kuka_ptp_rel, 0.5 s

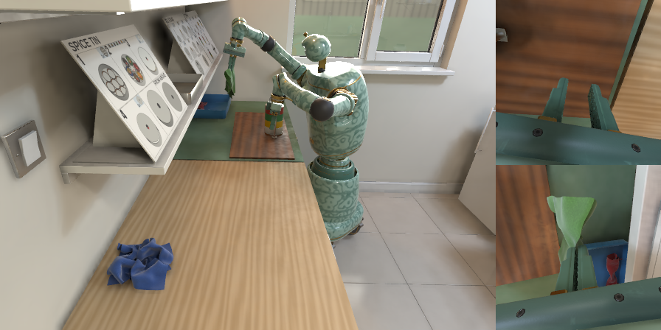R joints 150 23 -103 70 -109 123 -84, 609 -160 338, 23 -2 -97, 97 -6 23, 2. L joints 122 51 -85 128 137 -116 97, 461 189 133, 14 -1 -99, 33 94 4, 29. Torso joints 151. Base. Camera 867 1556 676, -18 -86 -47, -98 20 2

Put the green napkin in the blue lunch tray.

R: PTP_REL {A1 1.43, A2 15.38, A3 -1.50, A4 14.91, A5 -5.08, A6 -5.13, A7 6.68}
R: GRIP(0.0)
